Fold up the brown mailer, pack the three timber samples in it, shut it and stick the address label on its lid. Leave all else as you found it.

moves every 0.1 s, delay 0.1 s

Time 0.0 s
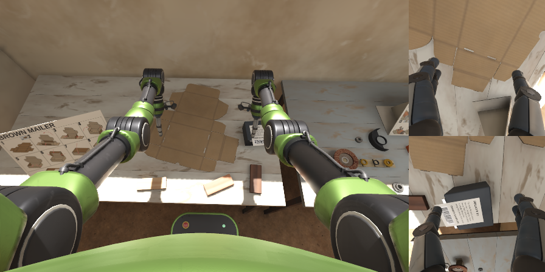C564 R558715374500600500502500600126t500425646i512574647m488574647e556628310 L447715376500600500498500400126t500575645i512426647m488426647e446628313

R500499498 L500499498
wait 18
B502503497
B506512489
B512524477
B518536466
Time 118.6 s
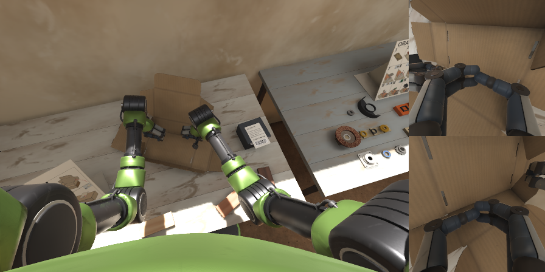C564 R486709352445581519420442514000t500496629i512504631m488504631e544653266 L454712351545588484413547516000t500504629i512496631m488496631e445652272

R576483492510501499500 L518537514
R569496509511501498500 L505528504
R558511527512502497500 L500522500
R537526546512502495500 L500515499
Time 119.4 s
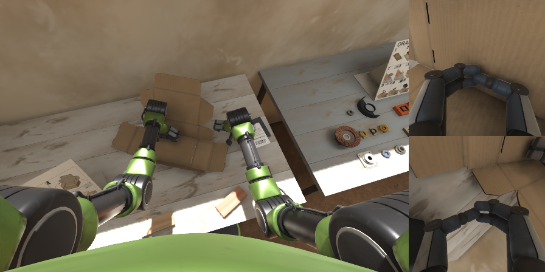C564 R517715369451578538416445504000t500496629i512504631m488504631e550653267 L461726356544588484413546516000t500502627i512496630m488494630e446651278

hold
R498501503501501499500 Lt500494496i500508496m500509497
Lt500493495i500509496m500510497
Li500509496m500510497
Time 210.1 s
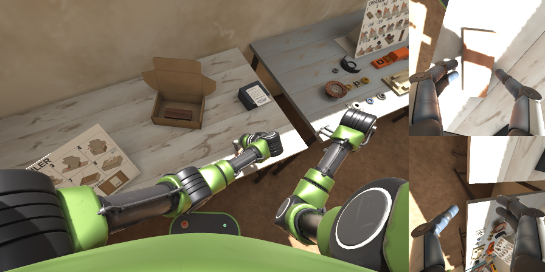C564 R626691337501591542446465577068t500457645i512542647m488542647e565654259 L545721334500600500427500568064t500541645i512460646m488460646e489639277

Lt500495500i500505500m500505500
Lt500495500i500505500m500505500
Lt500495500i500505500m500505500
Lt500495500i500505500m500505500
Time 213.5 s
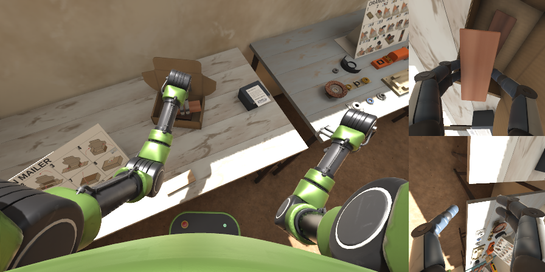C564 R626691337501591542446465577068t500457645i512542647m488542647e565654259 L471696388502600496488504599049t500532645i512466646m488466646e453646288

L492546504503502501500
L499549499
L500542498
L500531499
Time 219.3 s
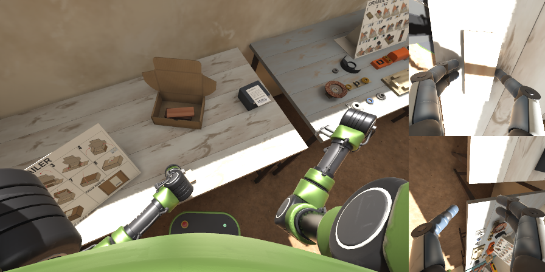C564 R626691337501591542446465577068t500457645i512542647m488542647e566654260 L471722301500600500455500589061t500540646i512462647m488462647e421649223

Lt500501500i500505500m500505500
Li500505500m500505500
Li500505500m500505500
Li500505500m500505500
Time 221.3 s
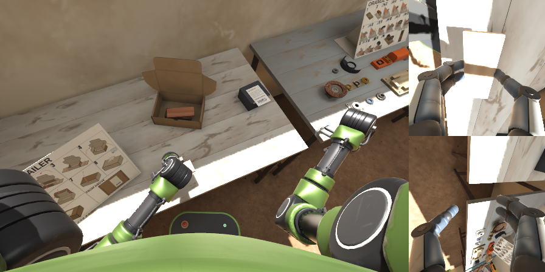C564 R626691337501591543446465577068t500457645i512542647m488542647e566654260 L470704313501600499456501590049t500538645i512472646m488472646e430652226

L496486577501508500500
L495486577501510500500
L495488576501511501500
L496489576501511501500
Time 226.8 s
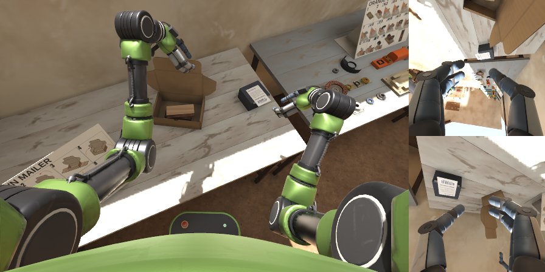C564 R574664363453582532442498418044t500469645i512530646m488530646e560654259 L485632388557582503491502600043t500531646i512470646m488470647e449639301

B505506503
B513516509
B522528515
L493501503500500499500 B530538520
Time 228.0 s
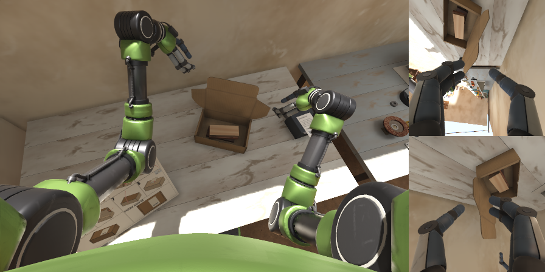C564 R575664362453583531442498419044t500469645i512530646m488530646e561654257 L486632387557582503491502600043t500531646i512470646m488470647e450639300

hold
hold
hold
hold
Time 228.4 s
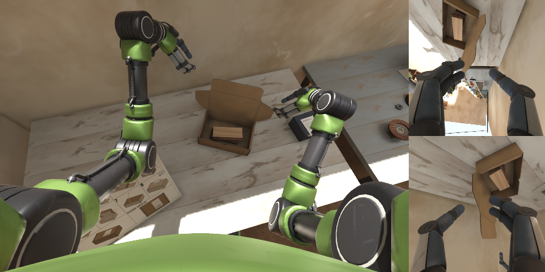C564 R574664363453582532442498418044t500469645i512530646m488530646e559655259 L485631388557582504491502600043t500531646i512470646m488470647e448639301

hold
hold
hold
hold
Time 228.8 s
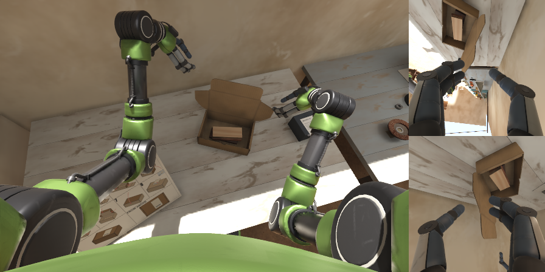C564 R574664363453582532442498418044t500469645i512530646m488530646e561654258 L485632388557582503491502600043t500531646i512470646m488470647e450639300

hold
hold
hold
hold
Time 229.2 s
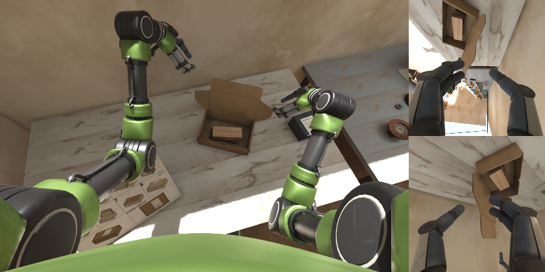C564 R574664363453582532442498418044t500469645i512530646m488530646e560654259 L485631388557582504491502600043t500531646i512470646m488470647e449639301

L499526499
L499552499
L498575498
L498577499
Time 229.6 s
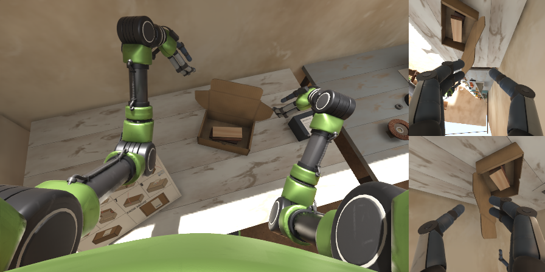C564 R574664363453582532442498418044t500469645i512530646m488530646e560654258 L485641388557582503491502600043t500531646i512470646m488470647e448642295

L498566499
L498549499
L499528499
hold
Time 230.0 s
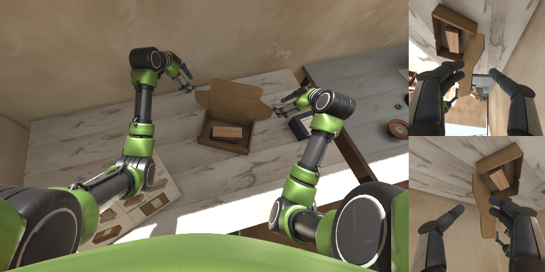C564 R574664363453582532442498418044t500469645i512530646m488530646e560654259 L485663388557582503491502600043t500531646i512470646m488470647e448646288

hold
hold
hold
hold
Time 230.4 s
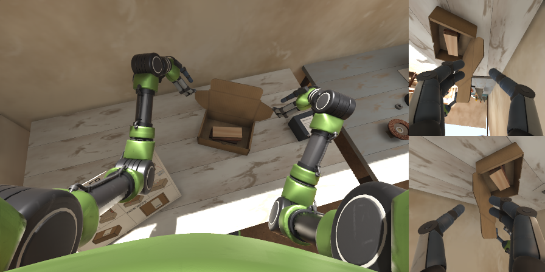C564 R574664363453582532442498418044t500469645i512530646m488530646e560654259 L485664388557582504491502600043t500531646i512470646m488470647e448647287

hold
R489517506 L512517500
R479534512499501500500t500504500i500496500m500496500 L524534502t500496500i500504500m500505500
R474543515t500505500m500495500 L530543501t500495500m500506500
R477537513500502500500i500496500 L526537501500499500500t500495500i500505500
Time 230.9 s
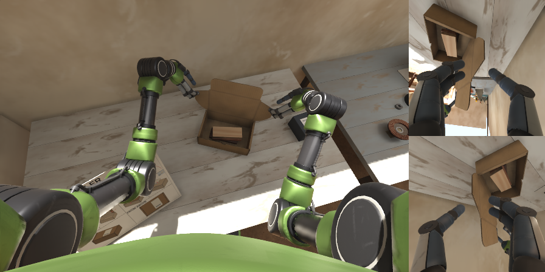C564 R569672366453583531442497419038t500472645i512527646m488527646e559655258 L491672389557582503491502600038t500528646i512472646m488474647e449647287

R484523507501506500500t500505500i500496500m500495500 L516523497501493500500t500495500i500504500m500506500
R490511499502512500500t500505500i500496500m500495500 L508511493501488500500t500495500i500504500m500506500
R494502494502516500500i500496500 L502502490502483500500t500495500i500504500m500506500
R495499492502518499500t500505500i500496500m500495500 L500499489502481500500t500495500i500504500m500506500
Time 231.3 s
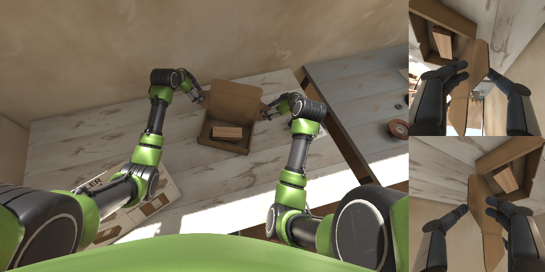C564 R565678367457582538432498427027t500478645i512522646m488521646e557655253 L495678388556582511478501598025t500521645i512477646m488481647e451649281

R495499492502519499500t500504500i500496500m500495500 L499499489502480500500t500495500i500504500m500506500
R495500494502519499500t500504500i500496500 L500500490502481500500t500495500i500504500m500506500
R495500494502519499500t500504500i500496500m500495500 L500501491502481500500t500495500i500504501m500506500
R496500494502519499500t500504500i500496500m500495500 L500500491502481500500t500499500i500504501m500506500
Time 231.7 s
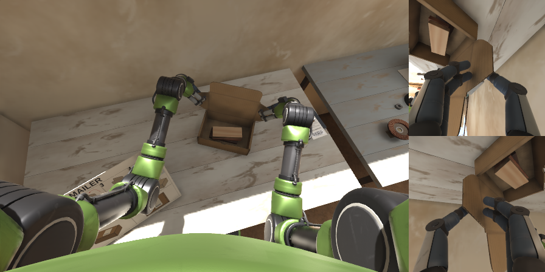C564 R564679366468582548417501444017t500483645i512518646m488516646e555656247 L495679385552582525457500590015t500517646i512482647m488487647e451651274

R496500493502519499500t500504500i500496500 L500500490502481500500t500501500i500505500m500501500
R496500493502518499500t500505500i500496500m500495500 L500500489502481500500i500506499m500501499
R495500493502518499500t500505500i500496500m500495500 L500500490502481500500i500506499
R495499493502518500500t500499500i500496500m500500499 L500500490502481499500i500505500
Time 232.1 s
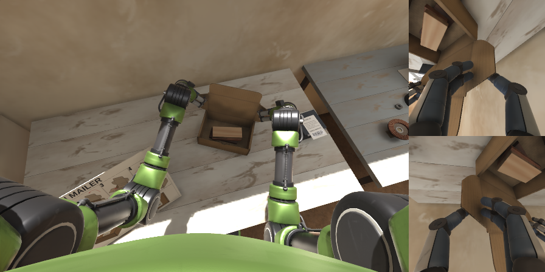C564 R563679365478581555409502460010t500486646i512514646m488513647e555656243 L494679383546581536441498580015t500519646i512487646m488487647e452653269

R493500493502518501500i500496500m500500499 L502500489502482498500i500505500
R490501491502516502500i500496500 L504501487501483497500i500504500
R488502490503515502500i500496500 L506502485501484497500i500505500
R486502489503515503500i500496500 L508502484501485496500i500505500
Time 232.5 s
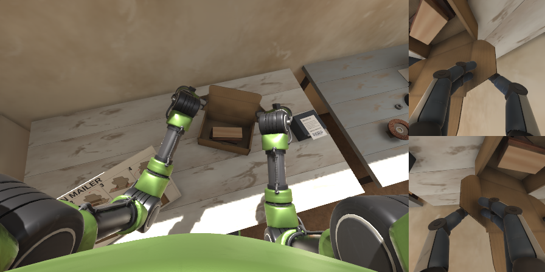C564 R560679362488579560402502478011t500484646i512510646m488513646e555656241 L495679379540579546426499567014t500520646i512492647m488487647e452654264

R486502490503515503500i500495500 L508502484501485496500t500492497i500503498m500505498
R486502490503515503500i500498500 L508502485501485495500t500486495i500506497m500509497
R486503491504513504500t500507498i500497499m500496499 L508503485502486494500t500482493i500508495m500512495
R486505490507513505500t500513495i500494497m500492497 L508505485504487492500i500506497
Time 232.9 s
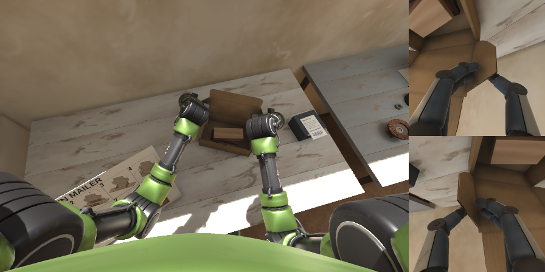C564 R556680359496576565400499495009t500483646i512506646m488513646e556656239 L498680375535576554415502553004t500515644i512499644m488490646e452654261

R485506490508512505500t500517493i500491495m500489496 L509506484505488491500i500505498m500511496
R485506490509512505500t500514494i500493496m500492497 L509506484506489491500m500511496
R486505493509509507500i500492496m500495498 L509505487504491490500t500491496i500504498
R489505496508506509500 L508504491503494488500t500490496i500506497m500505498
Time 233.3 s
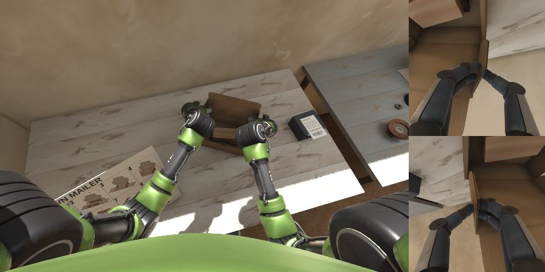C564 R552682357501569573401491510000t500488644i512504645m488504643e557655237 L500682370535569564409509541000t500513643i512498644m488496644e450655257

R491504499508503510500 L507503495502496487500i500508496m500502500
R491504499508501510500 L506503495502498487500m500501500
R492508495509500507500i500491496 L504507492504499490500i500510495
R493512490509499503500 L501511488507501493500i500511494
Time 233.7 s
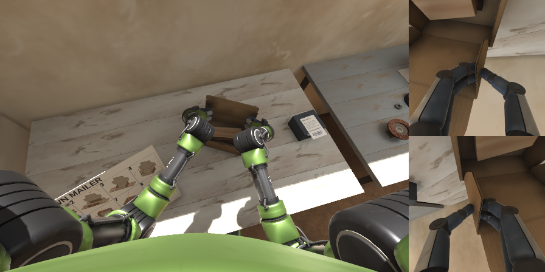C564 R550683356497561579402481511000t500488644i512505646m488504643e558655233 L501683369541561567409519538000t500513644i512497645m488497644e448656253

R493516486510499500500i500490495 L499515485509501495500
R494519485511498498500 L498517484510502496500t500491497m500503498
R494520485511498498500 L497518485510502496500
R495520486510498498500 L497518486510502497500
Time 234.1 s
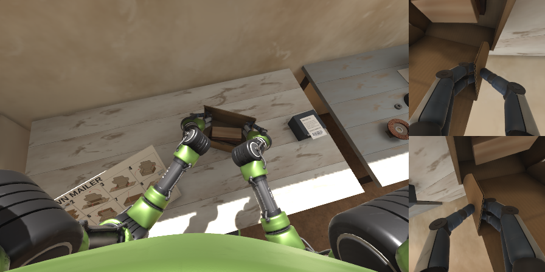C564 R549687352498552585402482509000t500489643i512506646m488504643e562653225 L500687365544553573410519540000t500513644i512496645m488497643e443656246

R495519489508498499500 L498517488509501497500i500513493
R496519491506498499500 L499517490507501497500
R497519493505498499500t500509497i500488494m500496499 L499516492505502498500
R497519494504499499500 L499517493504502498500
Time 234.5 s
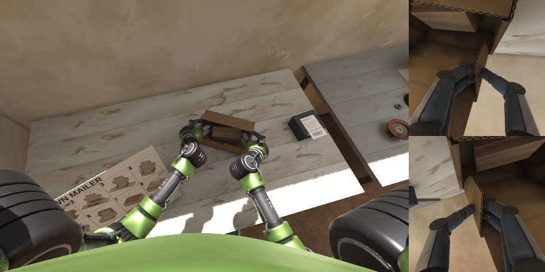C564 R548693348498544590402483506000t500490643i512506646m488505643e565652221 L499693361546544577411518543000t500513644i512497645m488498643e439655241

R497519495504499500500 L499516494504502498500
R497519495504499500500 L499516494504501498500t500491497i500514492
R498519495504498500500 L499516494504501499500
R498518495504498499500 L499516494504501499500
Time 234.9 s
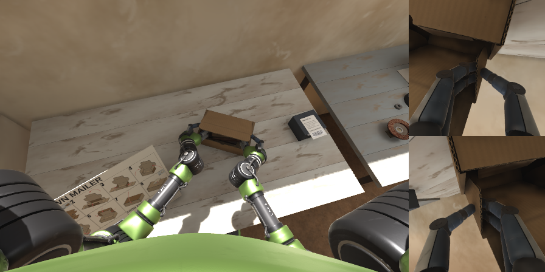C564 R548698346497539592402483504000t500490643i512506646m488505644e567651220 L498699359547539579412517544000t500514644i512497645m488498643e438655239

R499514496 L500511495
Rt500506499i500491496m500496498 Lt500493498i500510494m500501500
Rt500502499i500497498m500498499 Lt500498499i500503498
Rt500499500i500501500m500501500 Lt500501500i500499500m500499500
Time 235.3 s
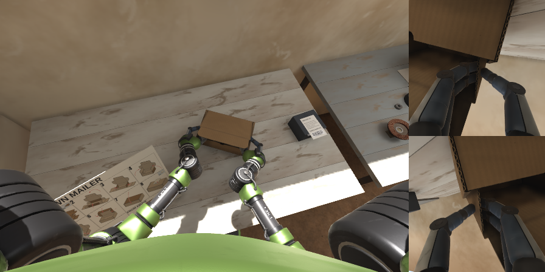C564 R548700345497537593401483504000t500489643i512506646m488505644e568651219 L498701358548537580412517545000t500515644i512497645m488498643e437655238

Rt500498500i500502500m500502500 Lt500502500i500497500m500498500
Rt500497500i500504500m500503500 L501500500500501500500t500502500i500496500m500496500
Rt500496500i500505500m500504500 L501500500t500503499i500495500m500495500
Rt500485501i500517501m500515502 Lt500513500i500481501m500482502
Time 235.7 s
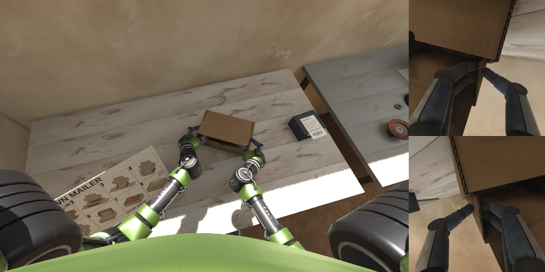C564 R547701345497537593401483503006t500485644i512509646m488508644e567651219 L498701358548537579413517545007t500518645i512494645m488495643e437655238

Rt500480501i500519501m500518502 Lt500518500i500479502m500480503
Rt500481501m500516502 Lt500518501m500482503
Rt500494501 Lt500508501
Rt500502501m500505501 Lt500497500i500496500
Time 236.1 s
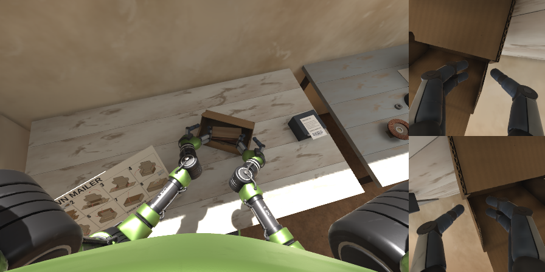C564 R547701345496538593401483503043t500466645i512527647m488525646e567651219 L498701358549537579413517546045t500537645i512474647m488475646e437655238

Rt500505501 Lt500493500m500497500
hold
Rt500502500
hold
Lt500499500
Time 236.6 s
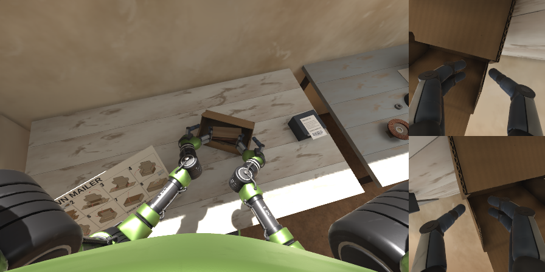C564 R547701345496538593401483503040t500471646i512528647m488528647e567651219 L498701358549537579413517546040t500529645i512472646m488472646e437655238

hold
R501497493 L495498495
R505493482 L486494486
R508490470 L478490478
R511488464 L473487473
R505477467497499502500t500492500i500508500m500508500 L479483476498499497500
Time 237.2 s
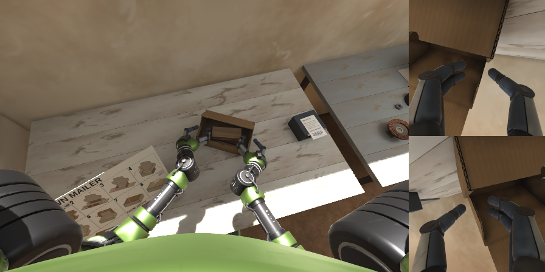C564 R549698337496538593401483503040t500471646i512528647m488528647e571648213 L493698352549538579413517546040t500529645i512472646m488472646e433654231

R495460477490496505500t500484500i500516500m500517500 L493478482493497491500t500495499i500503499m500503499
R485443488484492508500t500477500i500524500m500524500 L506474488489495485500t500497500i500503500m500503500
R482433498480490509500t500476500i500524500m500524500 L514473490487494482500t500497500
R483430507479489509500 L516473489486494481500t500492498i500507499m500506499
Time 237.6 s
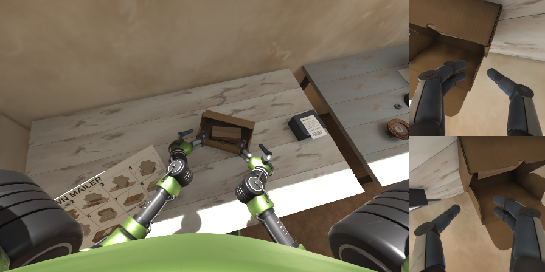C564 R548686332490548587402478501075t500453646i512545647m488546647e574645207 L491692348550538578413530540035t500526645i512475646m488474646e430652228

R486430517479489509500 L516473487486494481500t500499500i500501500m500500501
R490438529479488510500m500503499 L516473486485494481500t500494499i500504499m500504499
R496450544479488510500 L517473486485494482500t500503502i500498501m500499501
R499468557479488510500 L518473488485494482500t500503501
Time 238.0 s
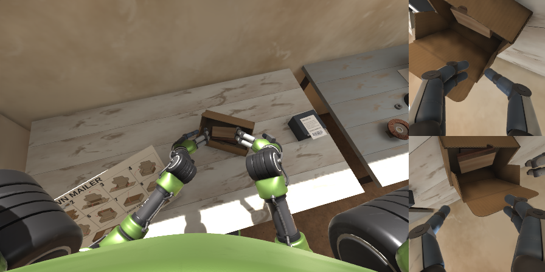C564 R543663339472567569406465496100t500441646i512557647m488558647e560653223 L498682343553540575421556525027t500521644i512478646m488477646e429653229

R501489566479488509500 L518474489486494482500
R499508567479489509500 L520474491486494481500
R495524564479489509500 L521474493486494481500
R489535558479490509500 L522474495486494481500
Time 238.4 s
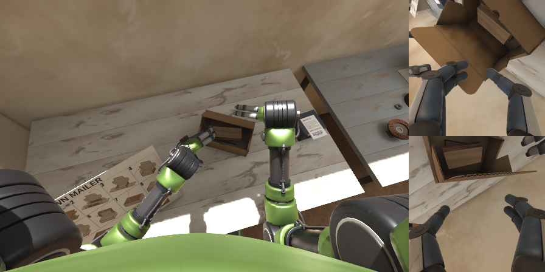C564 R542662357458576550411455493100t500441646i512558647m488558646e554655258 L503674340555540573432572511032t500525645i512476647m488476647e431653231

R483543552479490509500 L522474498486494481500
R478548546479490509500 L522474501485494481500
R474551541479490509500 L523475504485494481500
R471553536480490509500 L523477507486494482500
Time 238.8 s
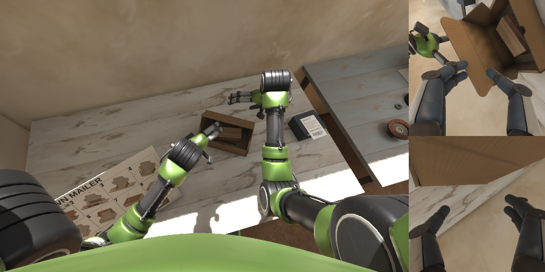C564 R536676375445580524417444495100t500441646i512558647m488558646e554649281 L510666339558540571449586494032t500525645i512476647m488476647e436655237

R469553532481490509500 L522478508487495482500
R470549526483491508500 L520481509488495484500
R474539518486493506500 L516484507490496487500
R480528511490496504500 L511489505493497491500
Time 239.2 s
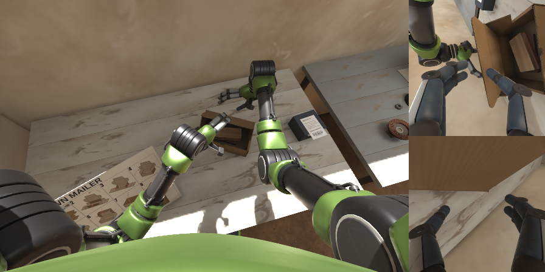C564 R526693385435576500424435499100t500441646i512558647m488558646e552638300 L518659342562538569468592477032t500525645i512476647m488476647e442656244

L506493502496499494500
hold
hold
L500499499500500500500
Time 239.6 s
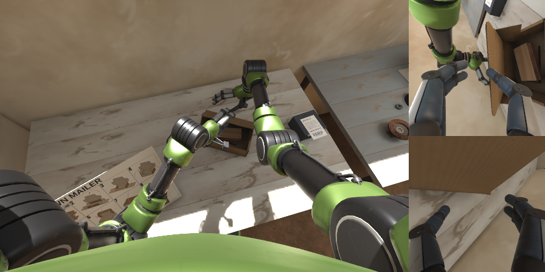C564 R522698387433574493426433502100t500441646i512558647m488558646e551634305 L520657343563538568475593472032t500525645i512476647m488476647e444656246

hold
hold
hold
hold
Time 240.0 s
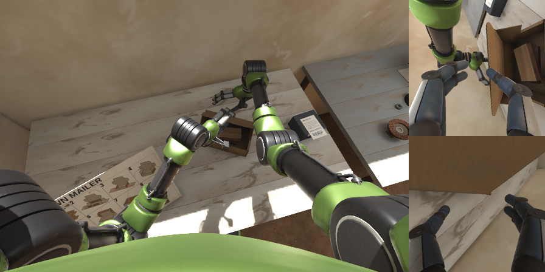C564 R522698387433574493425433502100t500441646i512558647m488558646e551634305 L520657343563538568474593472032t500525645i512476647m488476647e444656246

R499499495501499500500 L499515502500502500500
R499499491 L498528505500504500500t500496500i500504500m500504500
R499500488502499500500 L499532508500504500500t500495500i500505500m500505500
R499499488502500500500 L500524509t500495500i500505500m500505500
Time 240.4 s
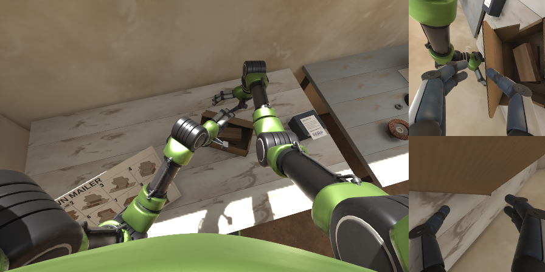C564 R522698385434574493425433501100t500441646i512558647m488558646e551636303 L520662344565538566474593473029t500524645i512478647m488478647e443656245

R499499488503500500500 L501513506t500495500i500505500m500505500
R499499489 Lt500495500i500505500m500505500
R499499491 Lt500495500i500505500m500505500
Lt500495500i500505500m500505500
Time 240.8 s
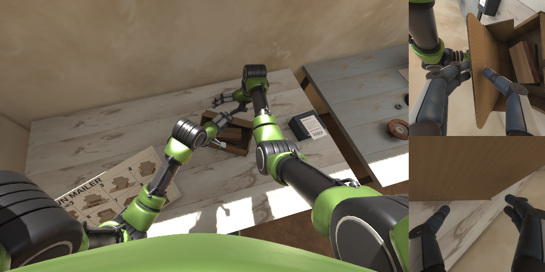C564 R522698382434575495425434499100t500441646i512558647m488558646e551639298 L520667347566538565473593473017t500518645i512484647m488483647e443656245

Lt500495500i500505500m500505500
Lt500495500i500501500m500505500
Lt500495500m500505500
Lt500497500m500506500
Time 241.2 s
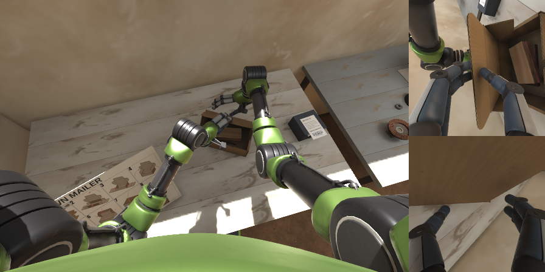C564 R522698381434575495425433499100t500441646i512558647m488558646e551640297 L520667347566538565473593473007t500512646i512486647m488489647e443656246

R500499498 Lt500501500m500506500
L500499499501500500500t500496498i500505498m500503498
R499500497 L500500498503500497500t500487493i500512495m500508495
R499499497 L499502498506500494500t500478488i500518492m500513492
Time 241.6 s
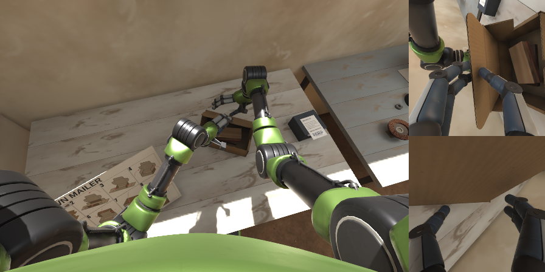C564 R522698381434575495425433499100t500441646i512558647m488558646e551640297 L520667347566538566474593473003t500511645i512486647m488495646e443656245

R498499497 L499504497509500491500t500477487i500520491m500514492
R499499497 L499505497512500489500t500479489
R499499497 L499506497514500486500t500480490m500514493
L499508497516500485500t500481490
